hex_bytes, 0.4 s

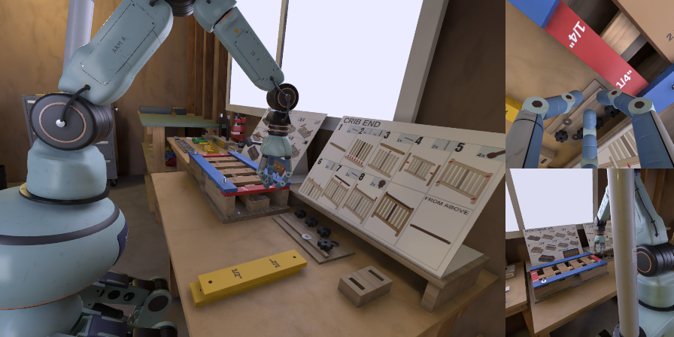R 78 232 654, 0 100 1, 80 0 60, 21, tips 0 -19 146, 16 9 147, -16 9 147. Base. Camera 340, 2 28 96, 100 -8 0

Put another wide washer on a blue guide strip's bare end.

3A48599D48017FF79AD8F800800800800800800800800800800800800
